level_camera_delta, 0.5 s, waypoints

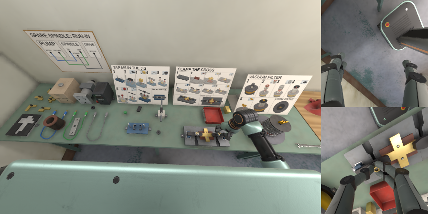R 383 669 224, 0 100 0, -89 0 45, 0, tips 0 -8 146, 12 9 146, -12 10 147. L -328 777 -1, 0 100 0, 75 0 -67, 126, tips 0 75 145, 12 -74 147, -12 -74 147. Base. Camera 1609, 0 84 54, 100 0 0

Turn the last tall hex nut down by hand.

R497500499500623500499t500511495i500493497m500490496 L501500500 B500500500
